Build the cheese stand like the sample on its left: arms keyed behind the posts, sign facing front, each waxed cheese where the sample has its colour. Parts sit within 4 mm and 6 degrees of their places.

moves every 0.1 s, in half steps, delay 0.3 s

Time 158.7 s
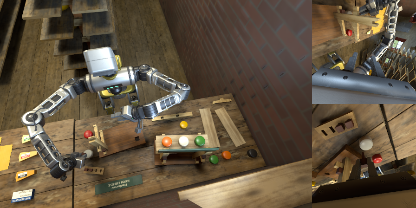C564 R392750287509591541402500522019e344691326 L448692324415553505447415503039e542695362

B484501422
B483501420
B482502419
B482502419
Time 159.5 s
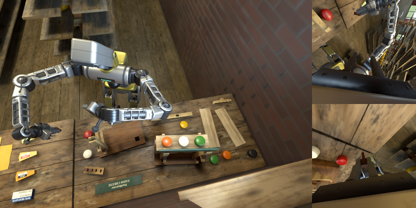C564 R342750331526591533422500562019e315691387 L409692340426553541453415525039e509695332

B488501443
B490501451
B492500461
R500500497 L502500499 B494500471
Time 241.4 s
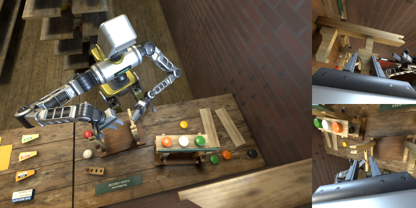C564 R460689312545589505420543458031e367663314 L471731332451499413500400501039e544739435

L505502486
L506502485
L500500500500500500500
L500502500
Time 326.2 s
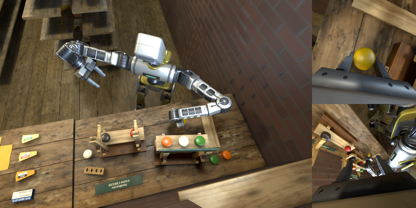C564 R429684375557580481528503596069e380686438 L553760345542590511526500403055e597691343

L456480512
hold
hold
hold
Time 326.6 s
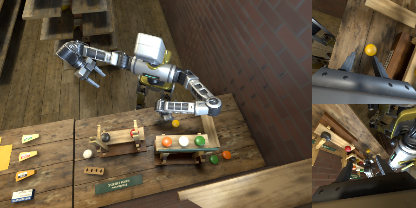C564 R429684376557580481528503596069e380686438 L534748351542590509525498403051e580682337

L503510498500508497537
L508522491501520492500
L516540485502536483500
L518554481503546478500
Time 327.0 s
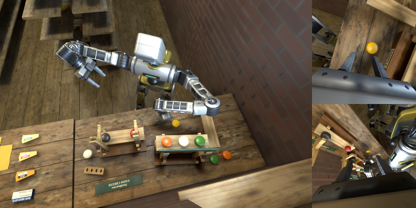C564 R429684375557580481528503596069e380686438 L534749351542590510525498403051e580683337

L515556480503548475500
L512548483503540478500
L509534488500524484500
L505520493498512491500
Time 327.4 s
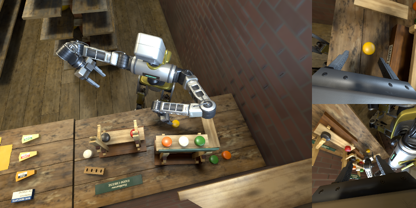C564 R429684375557580481528503596069e380686438 L537758348554584498498499400088e571688333

L502510496
hold
hold
hold
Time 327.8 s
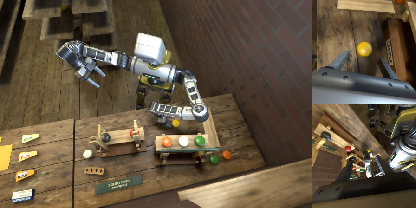C564 R429684375557580481528503596069e380686438 L538764345562578489482500402088e566691331

L507508499
L516520498
L528534496500498500500
L536542494
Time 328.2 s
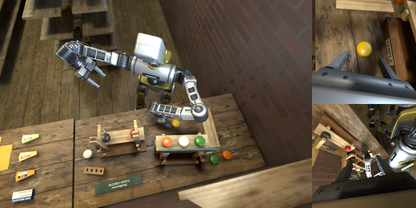C564 R429684375557580481528503596069e380686438 L539765345562578488482500402088e567691331

L533542494e521516501
L529536495
L520524497
L512516499
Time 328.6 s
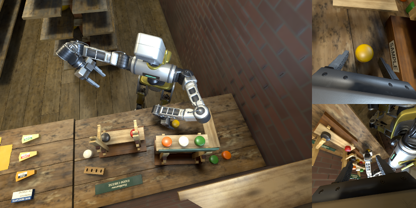C564 R429684375557580481528503596069e380686438 L545773344562578489483500402088e572695331

L504508499
hold
hold
L500500500500500500463
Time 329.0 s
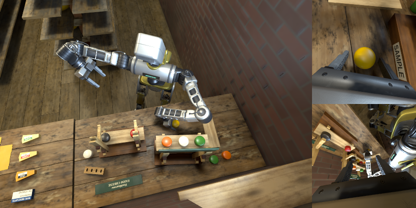C564 R429684375557580481528503596069e380686438 L548777343562578489483500402088e574697331

hold
hold
hold
hold
hold
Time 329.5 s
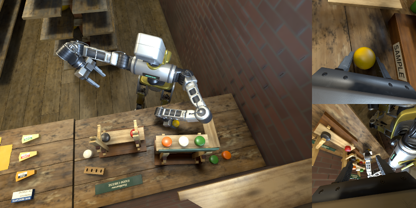C564 R429684375557580481528503596069e380686438 L548777343562578489483500402056e574697331

L500486500
L498472501
L488464507
L473462511498500501500
L441460516491502507500
L412456518481504512500
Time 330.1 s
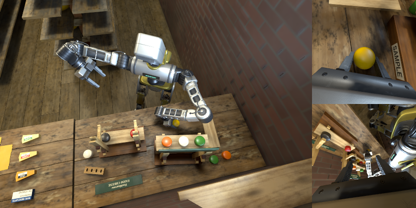C564 R429684375557580481528503596069e380686438 L548773344561578489483500402056e574695332

L391454517480510516500e403456502
L382452511481516518500e395438516
L382452508490536513500e403444522
L384450507501556504500e419462523
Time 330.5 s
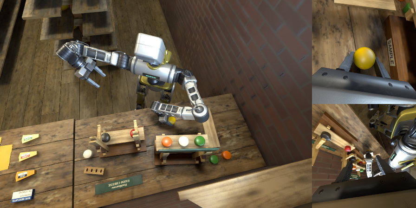C564 R429684375557580481528503596069e380686438 L534765347556580480480490402056e560688332

L387450507508570497500e425456534
L388450506511574491500e432452540
L388448506509576488500
L390448502506578485500
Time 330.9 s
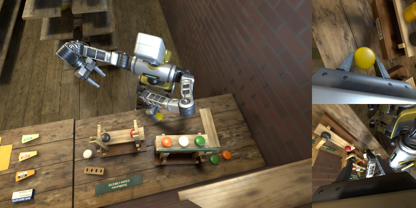C564 R429684375557580481528503596069e380686438 L509754349541583462453484413056e541678337

L391448497502578480500
L389452491501576479500
L388458473497572480500
L392468453492566483500
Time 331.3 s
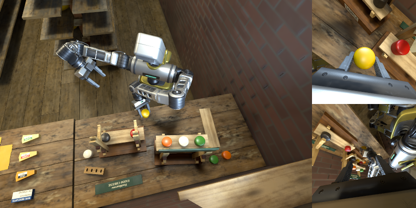C564 R429684375557580481528503596069e380686438 L482742350522582447409497458056e528673345

L405488427489546496500
L422508406489526509500
L447530394491512512500e505540474
L470542394496506508500
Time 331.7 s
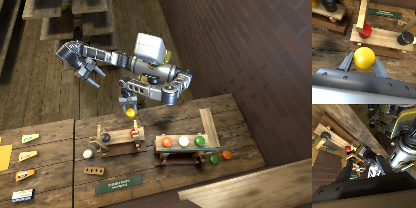C564 R429684376557580481528503596069e380686438 L462735344506578438400507499056e521673348

L487542411498502504500
L495536432
L499530450
L499524460
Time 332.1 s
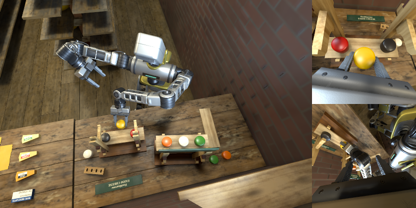C564 R429684375557580481528503596069e380686439 L451741323496575434400502508056e521681344

L500514477
hold
hold
L503510500
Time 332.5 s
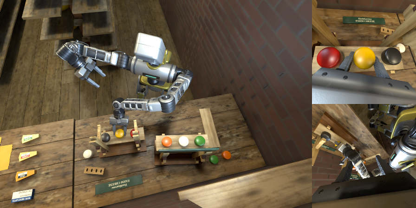C564 R429684375557580481528503596069e380686439 L450747313496575434400501508056e521685342

L502518499
L500520500
L500514500
hold
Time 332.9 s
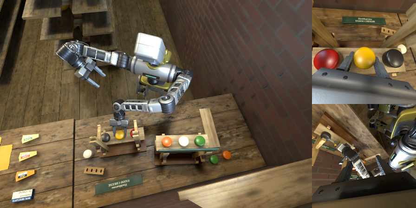C564 R429684375557580481528503596069e380686439 L451749312496575434400501507056e521686342

L501502502
hold
hold
L500502500500500500513
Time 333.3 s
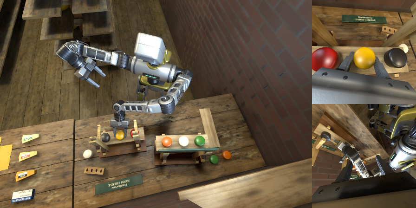C564 R429684375557580481528503596069e380686439 L451751313496575434400501508056e521687341

hold
L500502500
hold
hold
hold
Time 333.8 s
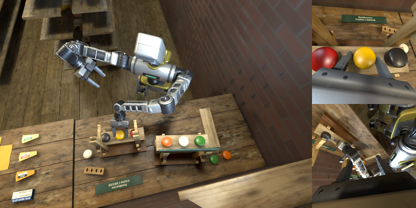C564 R429684375557580481528503596069e380686439 L451751313496575434400501508069e521687341

L500490510
L502478519
L501466527
L502464529
L503472526
L501482517
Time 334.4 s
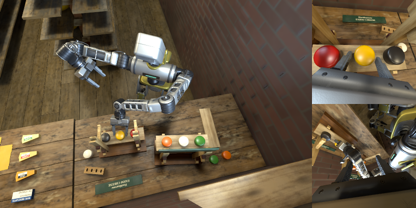C564 R429684375557580481528503596069e380686439 L451747316496575434400501508069e521685342

L501492507
hold
L500500500
hold
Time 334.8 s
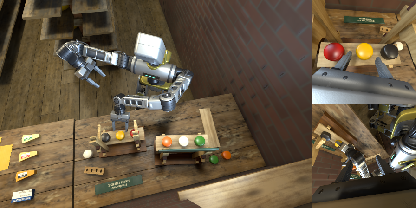C564 R429684375557580481528503596069e380686439 L451743320496575434400501508069e522682343

L500498500
R500490500e500490500 L500490500e500490500
R500474500e500474500 L500474500e500474500
R500458500e500460500 L500458500e500460500
R500452500e502454499 L500452500e500454500
R500452500e502454499 L500454500e500456500
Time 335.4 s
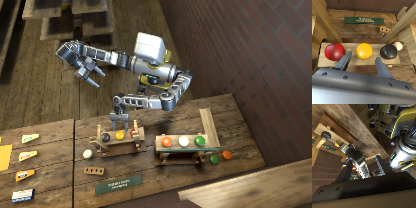C564 R429681375557580481528503596069e380684438 L451740320496575434400501508069e522679343

R500462500e500460500 L500462500e500460500
R500476500e500474503 L500476500e499472498
hold
hold
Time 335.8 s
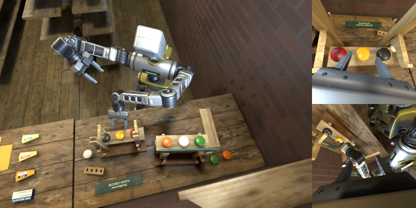C564 R429672375557580481528503596069e380674438 L451730320496575434400501507069e522670343

hold
hold
hold
R506492508 L500484500500500500540
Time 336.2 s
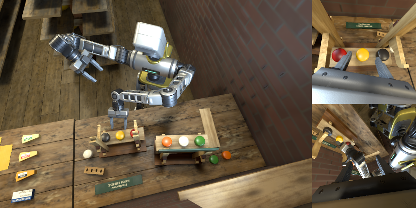C564 R429671375557580481528503596069e380673439 L451729320496575434400501508069e522669343

R516484518 L503464500500500500540
R535476538 L511432501500500500534
R549472553 L521408504
R552472556 L542398505
R545476548 L566406507
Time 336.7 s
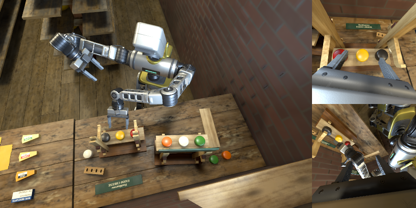C564 R432668378557580481528503596069e380672439 L452724320496575434400501508109e524665344

R531484534 L592436507504500499500
R519490521 L610472511512500499500
R509496508 L618510514523500497500
L620536518532500495500
